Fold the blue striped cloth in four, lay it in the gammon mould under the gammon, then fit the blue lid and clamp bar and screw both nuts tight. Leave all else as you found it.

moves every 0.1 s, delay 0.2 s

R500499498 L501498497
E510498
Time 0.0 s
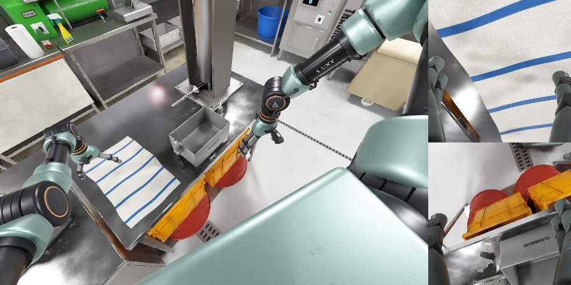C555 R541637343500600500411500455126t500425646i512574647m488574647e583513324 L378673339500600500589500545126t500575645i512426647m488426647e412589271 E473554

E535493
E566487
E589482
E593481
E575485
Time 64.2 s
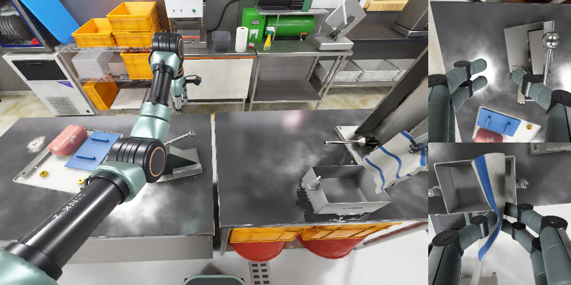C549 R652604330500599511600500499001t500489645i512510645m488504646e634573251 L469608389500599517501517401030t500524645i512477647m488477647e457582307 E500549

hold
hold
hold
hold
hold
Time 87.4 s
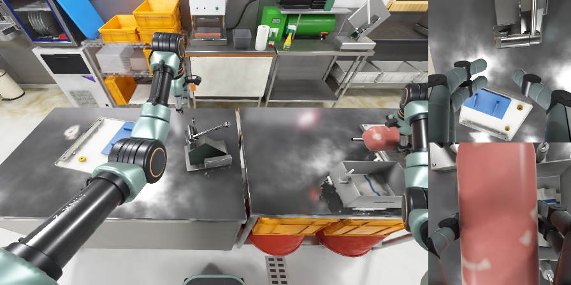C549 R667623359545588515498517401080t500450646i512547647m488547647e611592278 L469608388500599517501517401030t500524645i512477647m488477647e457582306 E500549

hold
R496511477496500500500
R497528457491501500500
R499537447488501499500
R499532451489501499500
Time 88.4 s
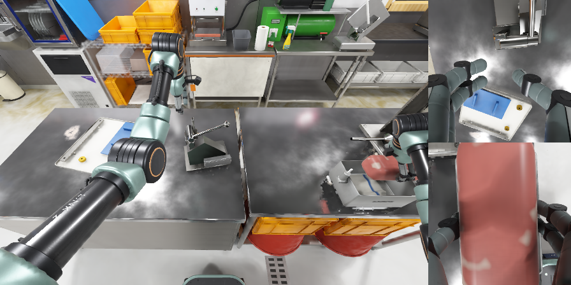C549 R666640338546589499497501400080t500450646i512547647m488547647e616599263 L468608389500599517501517401030t500524645i512477647m488477647e456582307 E500549

R498494496
hold
R499502497
R501516498
R501527498
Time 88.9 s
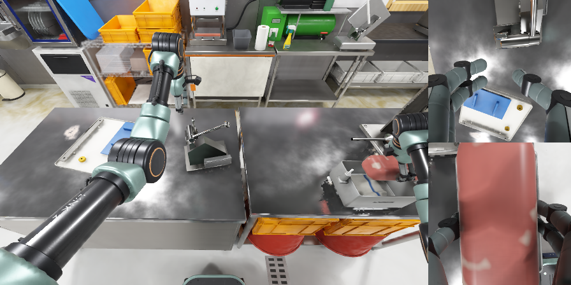C549 R666640338546589499497500400080t500450646i512547647m488547647e616599263 L469608389500599517501517401030t500524645i512477647m488477647e456582306 E500549

R501531498
R499533498
R498534497
R497530498
R497527498
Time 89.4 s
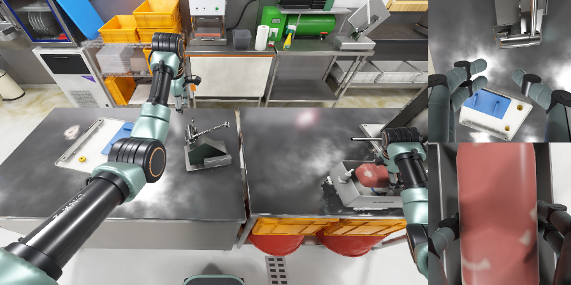C549 R668659338545589498497499400080t500450646i512547647m488547647e611604264 L469608389500599517501517401030t500524645i512477647m488477647e456582306 E500549

R497522499
R497517499
R498510499t500511500i500491500m500490500
Rt500499500i500499500m500499500
R497497497t500499500i500502500m500501500
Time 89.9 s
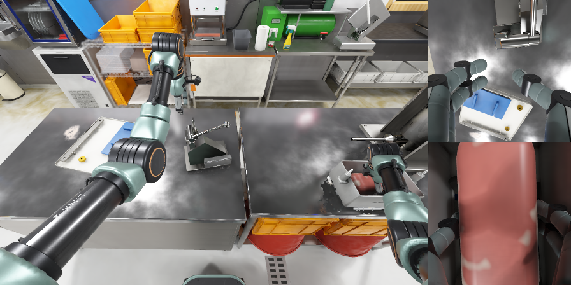C549 R668674338546589498497500400080t500450646i512547647m488547647e606606268 L469608389500599517501517401030t500524645i512477647m488477647e456582306 E500549

Rt500498500i500502500m500502500
Rt500499500i500504500m500504500
Rt500495500i500508500m500509500
Rm500507500
Rt500497500
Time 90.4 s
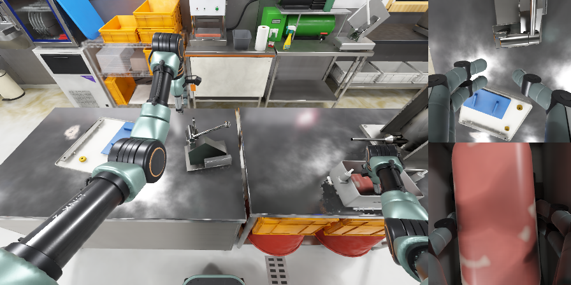C549 R668674338546589499498500400088t500444645i512550647m488549647e607606268 L469608389500599517501517401030t500524645i512477647m488477647e457582306 E500549

Rt500501500
R499498499
hold
hold
hold
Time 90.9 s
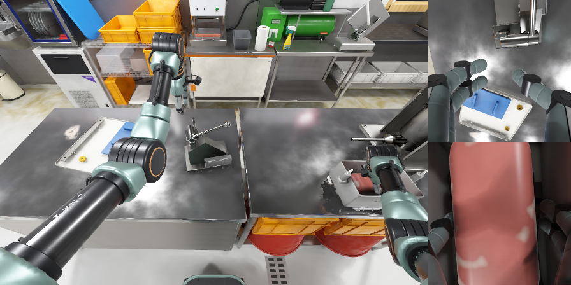C549 R668674338546589499497500400098t500441645i512556647m488556647e607606268 L469608389500599517501517401030t500524645i512477647m488477647e457582307 E500549

hold
L499499498
R499498498
hold
R499498498
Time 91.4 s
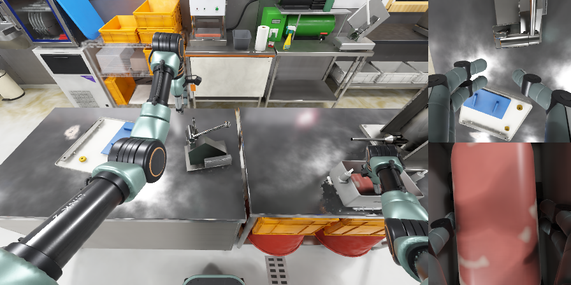C549 R668674338546589499497500400097t500442645i512556647m488556647e607606268 L469608389500599517501517401030t500524645i512477647m488477647e457582306 E500549

hold
hold
hold
hold
hold
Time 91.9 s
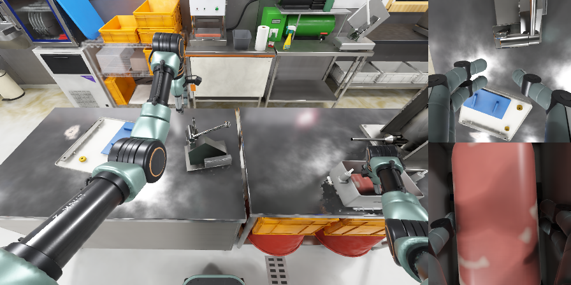C549 R668674338546589499497500400097t500442645i512556647m488556647e607606268 L469608389500599517501517401030t500524645i512477647m488477647e457582306 E500549

hold
hold
hold
hold
R499490498
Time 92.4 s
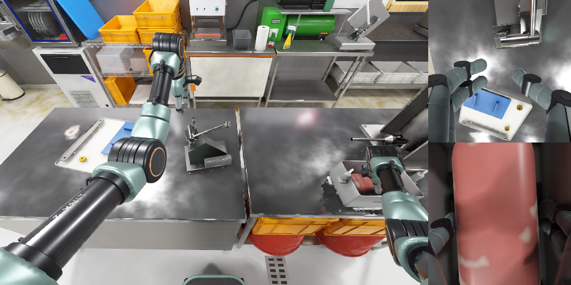C549 R668674338546589499497500400097t500442645i512556647m488556647e607606268 L469608389500599517501517401030t500524645i512477647m488477647e457582306 E500549

R499480498
R499465498
R498455498
R497449500
R494452502499497501500t500496500i500504500m500504500
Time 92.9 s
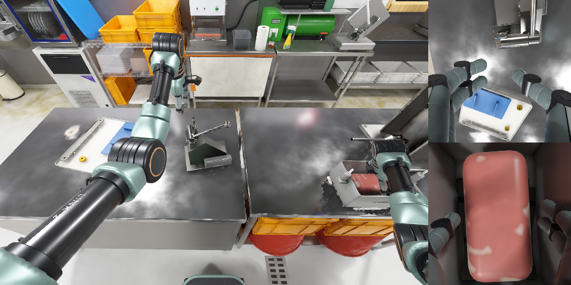C549 R668661338546589499497500400097t500442645i512556647m488556647e611605264 L469608389500599517501517401030t500524645i512477647m488477647e457582306 E500549

R490459506495483504500t500488500i500513500m500513500
R486468509491469508500t500484500i500517500m500517500
R482472512489462510500
R480474514489460510500t500494500
R478474515491458509500
